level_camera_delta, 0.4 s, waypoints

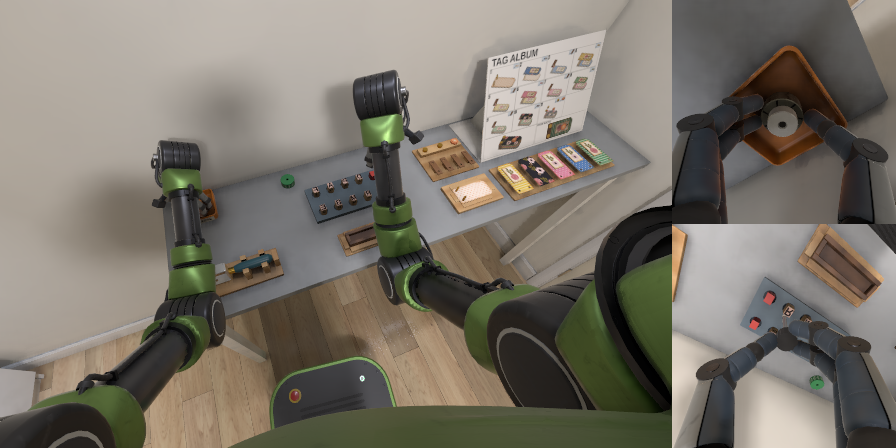R 111 548 514, 0 100 1, -52 1 -86, 11, tips 0 -14 144, 12 13 146, -12 14 146. L -403 696 475, 0 100 0, -92 0 40, 41, tips 0 29 145, 12 -28 146, -12 -30 146. Base. Camera 722, 0 86 51, 100 0 0

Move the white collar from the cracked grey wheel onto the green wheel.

R500500500500500500489t500514494i500488495m500484493 L499486500500500500492t500494500i500505500m500505500 B500500500
